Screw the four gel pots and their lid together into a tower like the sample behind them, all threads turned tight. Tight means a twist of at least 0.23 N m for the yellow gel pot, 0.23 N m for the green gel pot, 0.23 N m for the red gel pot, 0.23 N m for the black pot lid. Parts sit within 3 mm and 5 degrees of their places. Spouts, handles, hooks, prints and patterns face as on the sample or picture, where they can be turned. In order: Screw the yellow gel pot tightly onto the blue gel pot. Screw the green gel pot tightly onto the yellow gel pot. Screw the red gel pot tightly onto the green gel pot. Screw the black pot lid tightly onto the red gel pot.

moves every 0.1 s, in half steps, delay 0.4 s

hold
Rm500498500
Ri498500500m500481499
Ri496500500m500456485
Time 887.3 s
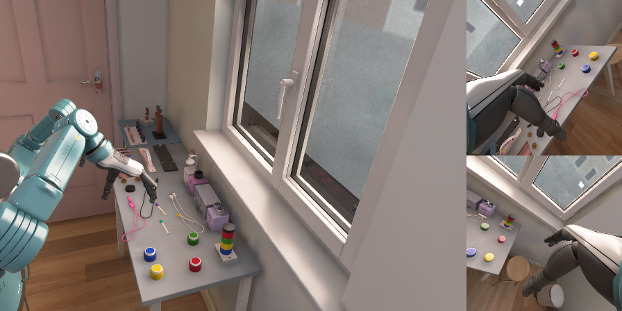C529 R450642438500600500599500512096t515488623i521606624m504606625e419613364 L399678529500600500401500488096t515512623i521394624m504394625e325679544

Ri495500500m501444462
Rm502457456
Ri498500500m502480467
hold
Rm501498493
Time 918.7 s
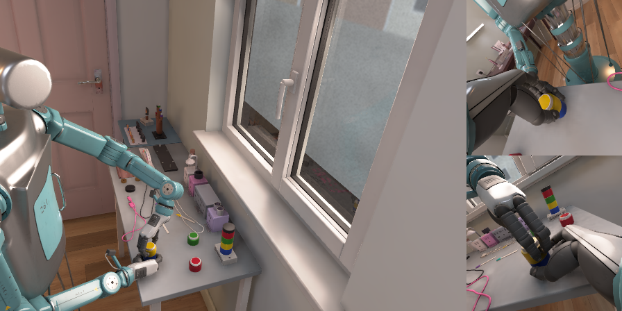C529 R452744487495537593600500505024t516519624i515572625m506545563e390700389 L452734488500600500545500589039t521481625i523427625m505427626e407669540

L545454531500440500500t496506500i501495500
Rt501527492i503474492 L563466543500428500500m501497500
L573482550498424499500t497500500
L576494554498422499500e491490518
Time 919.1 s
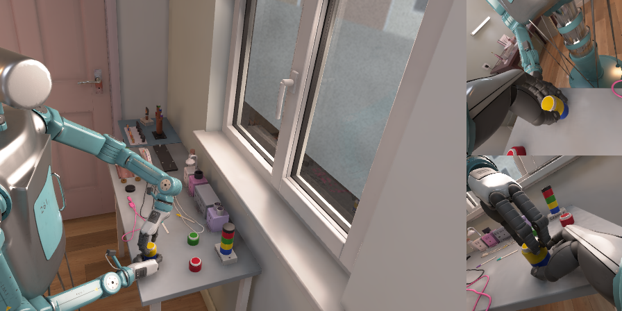C529 R452743487495537593600500506024t515520624i516573625m506545563e391700388 L453730488500600500534500594045t520484625i523423626m505424626e405669542

L578500553501422498500
L578502553501422498500
L577504552500424500500
L569512545500434500500
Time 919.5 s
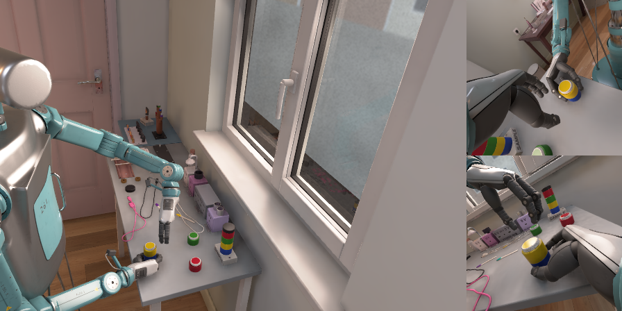C529 R452743487495537593600500506024t516520624i515573625m506545563e391700388 L466724497500600500483500598054t516488625i524419625m506419626e401667548

L557520537501446498500
L537528524501464498500
L517530511
L504522502
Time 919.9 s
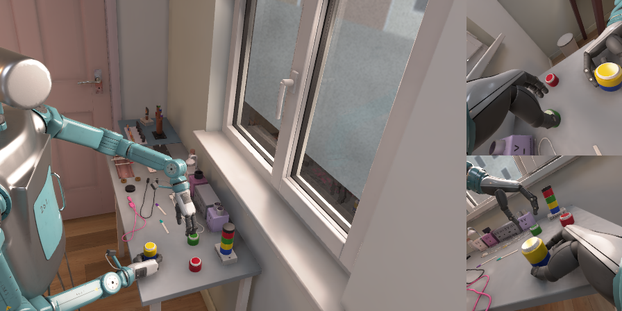C529 R452743487495537593600500506023t516520624i515573625m506545563e391700388 L482724508499600500433500574054t515488625i524419625m506419626e401665549

hold
hold
hold
hold
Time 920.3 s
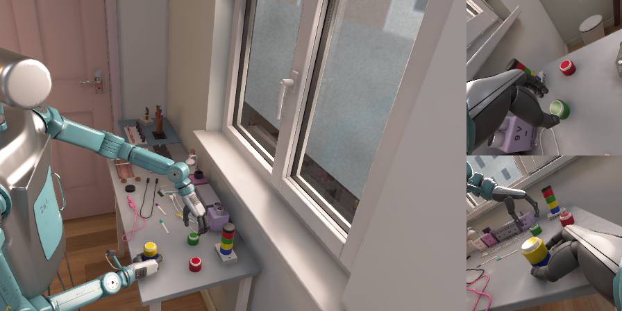C529 R452743487495537593600500506023t516520624i515573625m506545563e391700388 L489730513500600499419500559054t515488625i524419625m506419626e403667546

R500502500 L500516500
L500530500
L500540500
L500540500
L500534500500498500500
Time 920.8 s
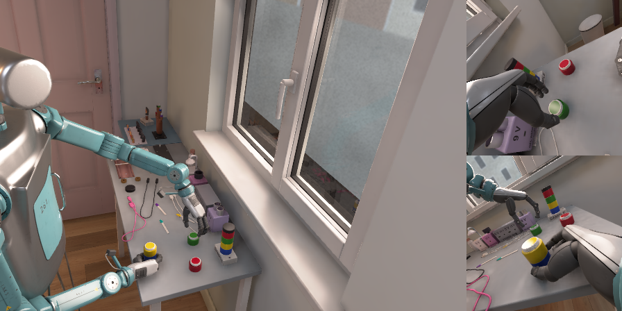C529 R452743487495537593600500506023t516520624i515573625m506545563e391700388 L489730513500600500419500559054t515488625i524419625m506419626e403667546

L500524500
L500512500
hold
hold
